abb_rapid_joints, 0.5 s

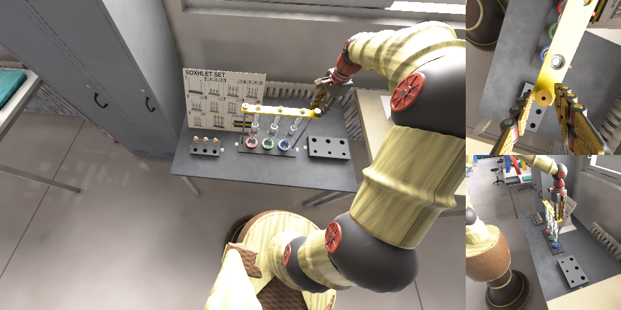R joints 0 12 26 84 0 58 55, 627 -1 1109, 0 0 -100, 82 57 0, 36. Torso joints 268. Base. Camera 36 209 1737, 40 12 -91, 29 -96 0
MoveAbsJ [0.2,11.9,25.8,83.7,0.0,58.2,54.8], vmax, fine, tool0;
g_MoveTo 36.5;
Set_torso [267.9];
Set_base [0.0,0.0,0.0];

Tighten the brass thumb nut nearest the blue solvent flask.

MoveAbsJ [0.1,12.1,25.7,83.4,0.1,58.5,-11.4], vmax, fine, tool0;
Set_base [0.0,0.1,0.0];
